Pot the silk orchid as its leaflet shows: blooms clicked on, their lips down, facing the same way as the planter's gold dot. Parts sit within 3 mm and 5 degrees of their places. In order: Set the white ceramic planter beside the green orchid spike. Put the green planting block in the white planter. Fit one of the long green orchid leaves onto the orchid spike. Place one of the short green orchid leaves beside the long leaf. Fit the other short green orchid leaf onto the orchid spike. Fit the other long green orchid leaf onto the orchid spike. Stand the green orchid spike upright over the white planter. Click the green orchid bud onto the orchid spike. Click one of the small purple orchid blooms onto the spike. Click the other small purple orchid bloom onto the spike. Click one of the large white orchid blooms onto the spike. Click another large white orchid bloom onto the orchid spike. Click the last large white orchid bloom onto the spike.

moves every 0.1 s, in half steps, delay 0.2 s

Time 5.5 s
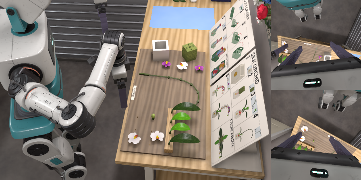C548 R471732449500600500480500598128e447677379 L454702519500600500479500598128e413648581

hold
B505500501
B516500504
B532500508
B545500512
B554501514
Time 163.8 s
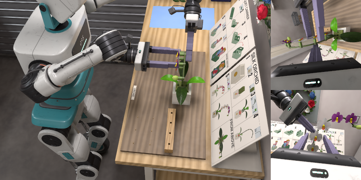C548 R531720482599500484484502401067e470664442 L540721479488564424511577563000e492691579

R458500508500492500500 L526484540500500500540
R455498513500480500500e491480496 L504474568500500500534e486486534
R453498519498466499500 L490468593e472482563
R454500517498464499500 L486464602
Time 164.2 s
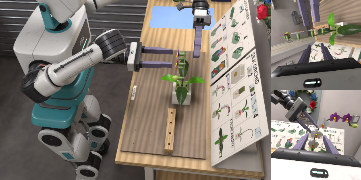C548 R523720484599501489489502401067e469664443 L548719485487564424511577563054e494691574

R457500517500468500500 L490466600
R466500511500476500500 L496472580
R476502508499486502500 L502480554
R488500504 L504490527
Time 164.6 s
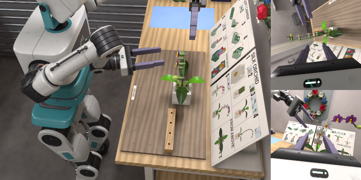C548 R513720488599500515515501401067e467659440 L546711506488564424510577563059e488688587

R496500502500498500500 L502498508
R500500500
hold
hold
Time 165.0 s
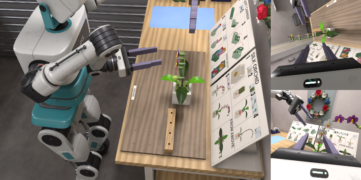C548 R510720489598501519519501402067e466657439 L546709511488564424510577563059e487687589

hold
hold
hold
hold
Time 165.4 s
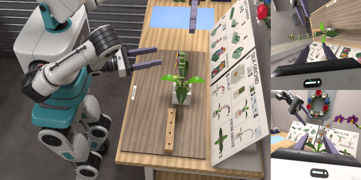C548 R511720489598501519519501402067e466657439 L546709511488564424510577563059e487687589

hold
hold
hold
hold
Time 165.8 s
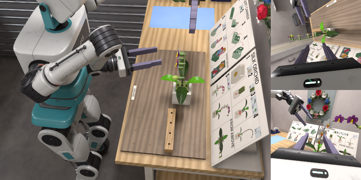C548 R511720488598500519519501402067e466657439 L546709511488564424510577563059e487687589

done
